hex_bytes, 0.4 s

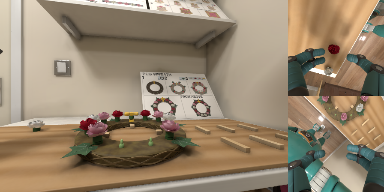R 108 -188 135, -1 100 -1, 59 1 81, 49, tips 0 -33 130, 12 32 131, -12 32 131. L -341 34 161, 1 100 0, 47 -1 -88, 49, tips 0 33 130, 12 -33 131, -12 -33 131. Base. Head -9 0. Camera 981, 0 0 100, 100 0 0

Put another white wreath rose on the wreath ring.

8008008008008008009C38008008008008008008008008003266F683F80F7FA9519C6800800800800800800800800800800800800800800
